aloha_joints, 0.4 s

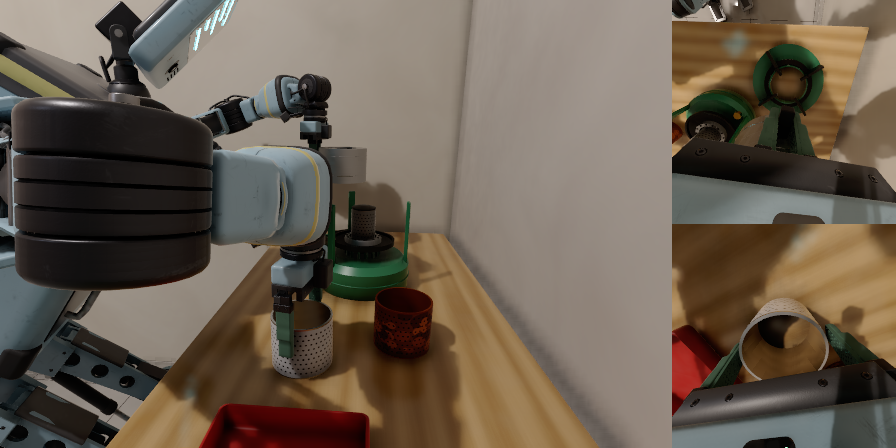R joints 135 61 -108 128 -91 80 -82, 414 -262 59, -1 0 -100, 52 85 0, 110. L joints 146 44 -93 91 -73 102 -163, 542 256 256, 0 0 -100, 52 86 0, 16. Torso joints 300. Base. Camera 334 -757 361, 25 93 -26, 97 -26 1
[2.556, 0.767, -1.629, 1.592, -1.277, 1.778, -2.836, 0.14, 2.358, 1.058, -1.892, 2.236, -1.582, 1.394, -1.432, 1.00, 0.300, 0.000, 0.000, 0.000]

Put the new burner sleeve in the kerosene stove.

[2.554, 0.769, -1.629, 1.596, -1.279, 1.773, -2.836, 0.00, 2.354, 1.051, -1.916, 2.231, -1.597, 1.373, -1.429, 0.78, 0.302, 0.000, 0.000, 0.000]
